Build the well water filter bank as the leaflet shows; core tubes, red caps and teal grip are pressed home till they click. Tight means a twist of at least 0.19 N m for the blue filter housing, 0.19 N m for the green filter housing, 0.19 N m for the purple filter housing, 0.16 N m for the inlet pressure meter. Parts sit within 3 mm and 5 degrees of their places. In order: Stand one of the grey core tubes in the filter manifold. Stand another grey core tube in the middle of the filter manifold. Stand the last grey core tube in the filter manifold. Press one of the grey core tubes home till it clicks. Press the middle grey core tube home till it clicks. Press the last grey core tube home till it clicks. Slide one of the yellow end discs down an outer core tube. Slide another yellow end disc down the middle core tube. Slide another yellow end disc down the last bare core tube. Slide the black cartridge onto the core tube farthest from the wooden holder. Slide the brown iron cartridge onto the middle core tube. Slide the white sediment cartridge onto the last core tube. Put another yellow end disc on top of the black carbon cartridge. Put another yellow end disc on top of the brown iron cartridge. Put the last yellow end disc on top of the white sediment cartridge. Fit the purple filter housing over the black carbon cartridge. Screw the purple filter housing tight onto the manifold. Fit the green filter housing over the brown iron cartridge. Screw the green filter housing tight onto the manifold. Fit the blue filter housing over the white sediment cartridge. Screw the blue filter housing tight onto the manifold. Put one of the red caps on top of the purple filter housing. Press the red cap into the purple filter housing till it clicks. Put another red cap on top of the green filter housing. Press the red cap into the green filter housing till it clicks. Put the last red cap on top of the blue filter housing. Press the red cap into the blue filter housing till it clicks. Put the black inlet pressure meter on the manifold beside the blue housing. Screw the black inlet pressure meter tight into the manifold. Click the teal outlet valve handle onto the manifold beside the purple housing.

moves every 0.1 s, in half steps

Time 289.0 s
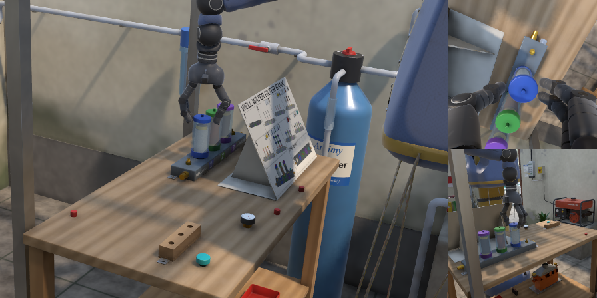C520 R494657740501600500400501500064t500456677i515542678m485543678e591534767

R501496499500400500500e489480497
R500496500501400499500
R500496500500402500500
R500498500500402500500
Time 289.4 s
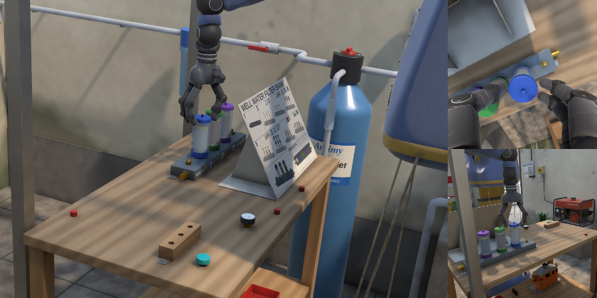C520 R493657740501600500420501440064t500456677i515542678m485543678e589530766

R500496500500402500500e489478497
R499496499500400500500
R499494499500402500500
R499496496500402500500
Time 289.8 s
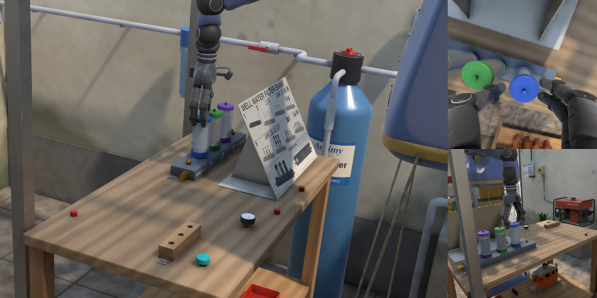C520 R493657740501600500480500402064t500456677i515542678m485543678e587525765

R499496496500406500500
R500498497501412499500
R500496497500410500500
R499496496500406500500
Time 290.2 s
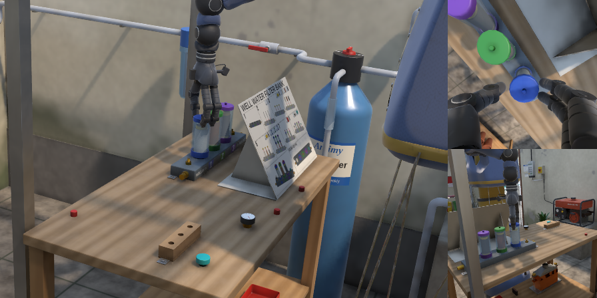C520 R493657740501600500546499411064t500456677i515542678m485543678e586522764

R499496496500402500500
R500496494500402500500e482480489
R500496494500402500500
R500496494500398500500e485472489
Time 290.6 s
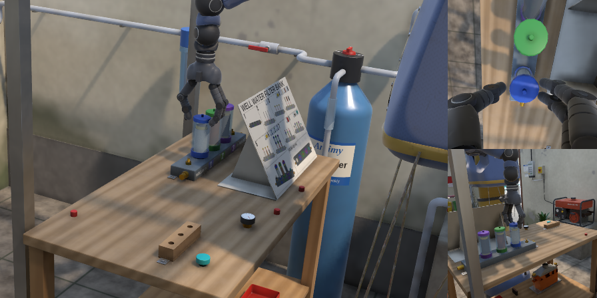C520 R492657740501600500593499464064t500456677i515542678m485543678e583517763

R502496496500396500500
R502496496500396500500
R502496496500396500500e484474488
R503498494500396500500
